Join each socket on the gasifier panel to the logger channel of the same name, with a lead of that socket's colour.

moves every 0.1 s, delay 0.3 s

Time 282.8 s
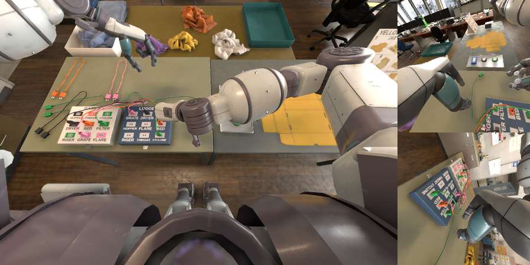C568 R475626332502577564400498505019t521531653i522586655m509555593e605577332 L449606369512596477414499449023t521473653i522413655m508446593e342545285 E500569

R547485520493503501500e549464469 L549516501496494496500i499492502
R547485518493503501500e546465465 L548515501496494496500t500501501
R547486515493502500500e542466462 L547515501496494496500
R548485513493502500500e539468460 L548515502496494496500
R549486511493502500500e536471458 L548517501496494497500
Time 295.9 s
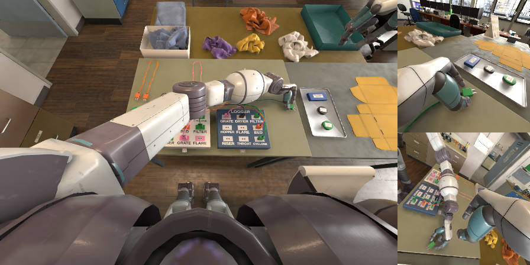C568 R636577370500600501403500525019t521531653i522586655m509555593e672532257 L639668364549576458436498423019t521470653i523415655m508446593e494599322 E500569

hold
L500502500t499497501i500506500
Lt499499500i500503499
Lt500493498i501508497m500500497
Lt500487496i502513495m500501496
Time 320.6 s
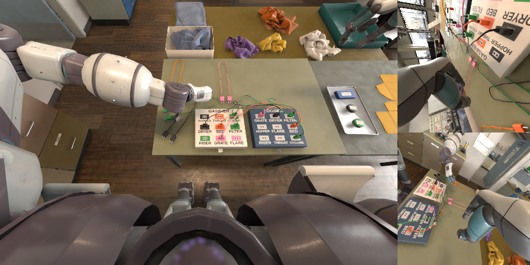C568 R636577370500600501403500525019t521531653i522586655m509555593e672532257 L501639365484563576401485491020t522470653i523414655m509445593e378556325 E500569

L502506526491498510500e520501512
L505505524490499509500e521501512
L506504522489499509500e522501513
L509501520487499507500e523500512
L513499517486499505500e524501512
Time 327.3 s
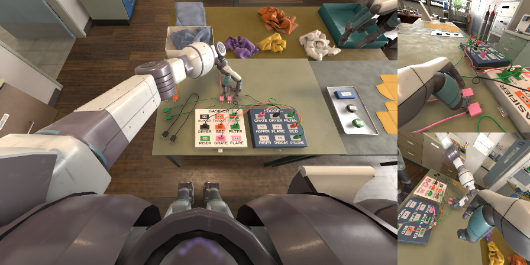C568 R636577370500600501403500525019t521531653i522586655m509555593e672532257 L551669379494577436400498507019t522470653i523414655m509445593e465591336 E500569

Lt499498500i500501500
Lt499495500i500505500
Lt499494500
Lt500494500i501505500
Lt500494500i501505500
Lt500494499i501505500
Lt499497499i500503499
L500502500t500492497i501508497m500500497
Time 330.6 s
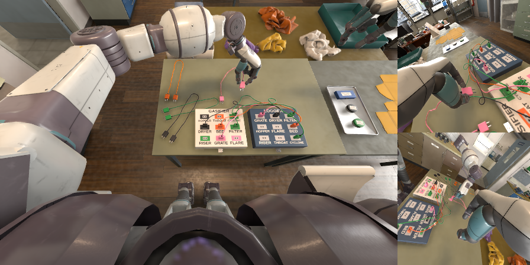C568 R636577370500600501403500525019t521531653i522586655m509555593e672532257 L560632372497599487400498503008t521461653i524422654m509445579e430571344 E500569

L537496461517499500500
L537497460518499500500
L537497461518500499500
L537498461518500500500e544504499
L537499461518499500500e549515493
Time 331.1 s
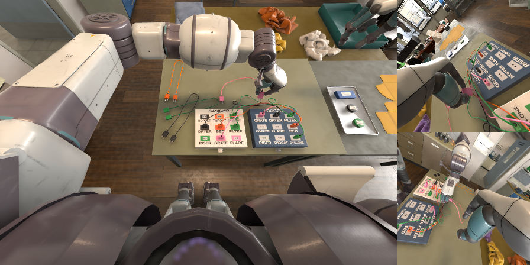C568 R636577370500600501403500525019t521531653i522586655m509555593e672532257 L579630354498599515400497501007t521461653i523422655m509445579e440565347 E500569

L538501461518499500500e550539482
L536506461518499500500e549558472
L529519466518499501500e540568464
L520533474518499501500e528571457
L510539482519499501500e514565457
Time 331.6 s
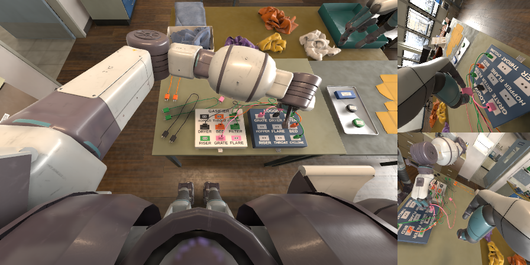C568 R636577370500600501403500525019t521531653i522586655m509555593e672532257 L601629332498587549400498499007t521461653i523422654m509445579e464573344 E500569

L502538488519500501500e505555460
L499531493516500501500e499543466
L498521495512500501500e498532472
L498512497507500501500t503486496e498522480
L499507499503500501500t503490498i501509498e498515486
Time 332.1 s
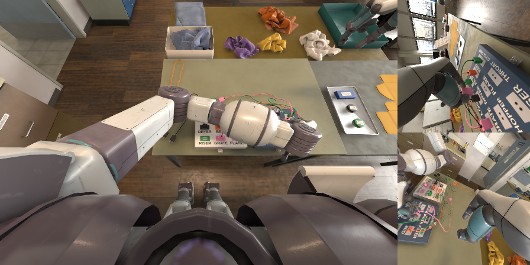C568 R636577370500600501403500525019t521531653i522586655m509555593e672532257 L609644322496567574400498497007t521461653i523422654m509445579e478607323 E500569

Lt502494499i500505499e499508493
hold
Li501506498
hold
hold
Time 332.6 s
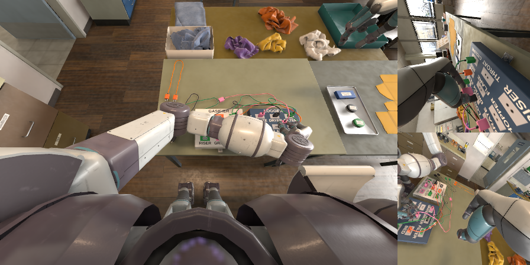C568 R636577370500600501403499525019t521531653i522586655m509555593e672532257 L609647321495560580400497496008t523462653i523421655m509445579e477618313 E500569

hold
L500502500
L499504500499501498500t501493498i501507498e493507495
L498505499498502497500e489512492
L498505499498502498500e490511492
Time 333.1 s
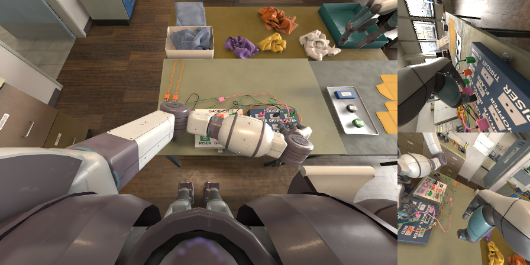C568 R636577370500600501403500525019t521531653i522586655m509555593e672532257 L609648321495560580400497496009t523462653i523421654m509445579e477618313 E500569

L499505499499502498500e492509492
L499505500499502498500e492509492
L500506499e494510490
L500505500e497510489
L500504500e498510488
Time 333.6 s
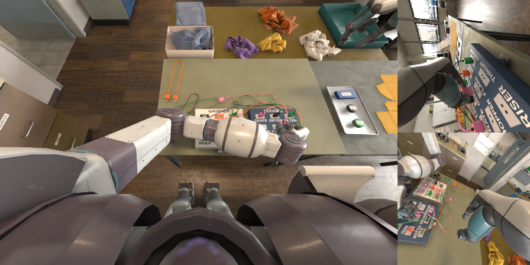C568 R636577370500600501403500525019t521531653i522586655m509555593e672532257 L608650321500562578400501499008t523462653i523421654m509445579e473623310 E500569

L500504499e499510489
L500502500e499506493
Lt501491498i501508498
Lt501489497i501510497
Lt501491498i501509498
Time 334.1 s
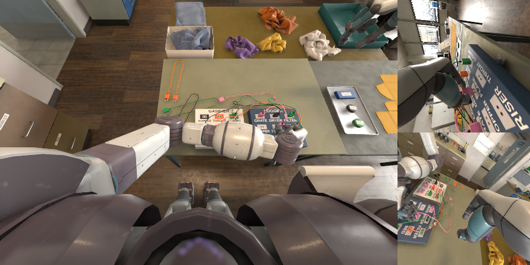C568 R636577370500600501403500525019t521531653i522586655m509555593e672532257 L608652320501563578400501500008t522462653i523421654m509445579e471628304 E500569

Lt501490498i501510498
Lt502488497i502512497
L499501500500499500500t502486496i502515495
L500503501500497500500t502484496i502517495e502506491
L500504501500496500500i503517495e503510486
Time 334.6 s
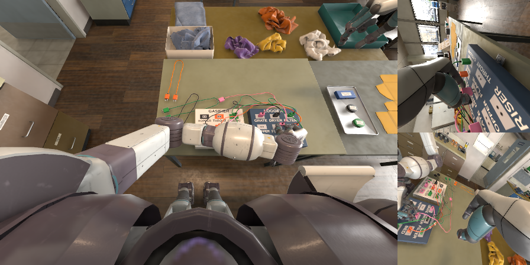C568 R636577370500600501403500525019t521531653i522586655m509555593e672532257 L608652321501562578400502500008t522461653i523421655m509445579e471629303 E500569

Lt502484495e502507490
L500502500500499500500
L500502501
hold
hold
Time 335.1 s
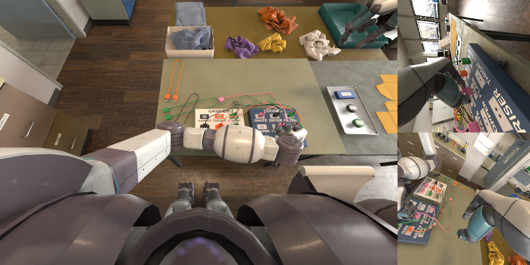C568 R636577370500600501403500525019t521531653i522586655m509555593e672532258 L608653321498562578400502496007t522461653i523421654m509445579e472631299 E500569

hold
L499504501500500500500e498505494
L499506501500499499500e497509488
L499508501e497511485
L499508502500499499500e497510486
L499509502500499498500t504485496e497507490
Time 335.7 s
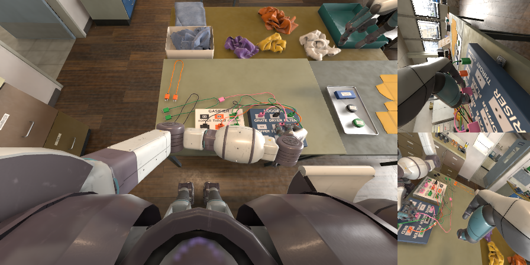C568 R636577370500600501403500525019t521531653i522586655m509555593e672532257 L608653321499562578400503496007t521460653i524421654m509445579e472632298 E500569

L498510503
L498509503500499500500
hold
Lt507485496i502517495
hold
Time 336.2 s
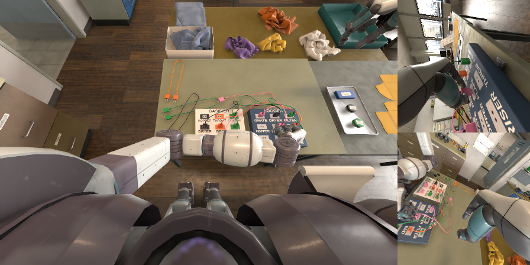C568 R636577370500600501403500525019t521531653i522586655m509555593e673532258 L609654321499562578400506494007t519460652i523421654m509445579e471636293 E500569

hold
L499506502t504493499i501509498
L499504502t499500500i500501500
L500502501t500501500i500499500
L500497501500500500500
L500490502499502501500t501500500
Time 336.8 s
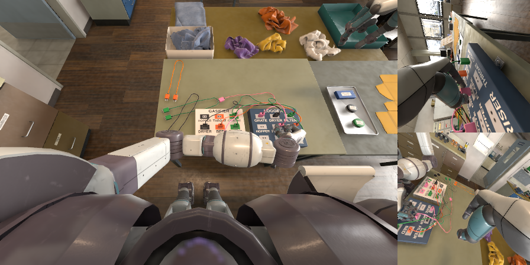C568 R636577370500600501403500525019t521531653i522586655m509555593e673532258 L609655321499562579400506494007t519460652i523421655m509445579e471636292 E500569

L500484505498503503500t501501500i500499500
L501484507498504504500t500502500i500498500
L501488505498504504500
L500493503t501503500m500501506
Lt502503500m500500507
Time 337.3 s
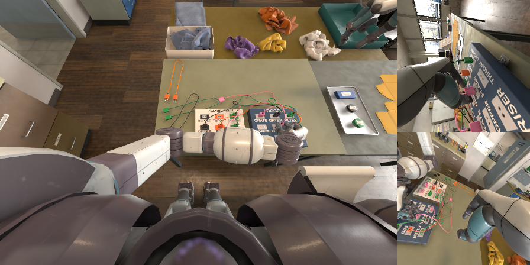C568 R636577370500600501403500525019t521531653i522586655m509555593e672532257 L608650322500563577400503497010t519463653i523418655m509445579e471635294 E500569

Lm500499509
Lm500500507
Lt501499500i500501500m500501507
L501500500500500501500t501496500i500505500
L501500499
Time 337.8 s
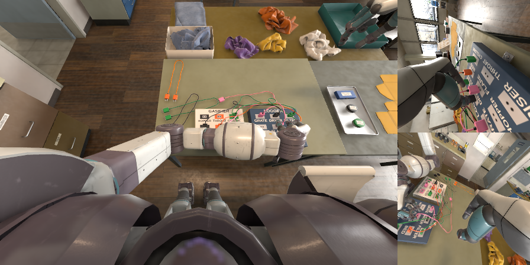C568 R636577370500600501403500525019t521531653i522586655m509555593e672532257 L608648323500564577400500500015t520466653i523417655m509445586e472633297 E500569

Lt500497500i500505500
Lt500497500i500505500
L500501500i501505500
Lt500497500i501505500
Lt500497500i501505500
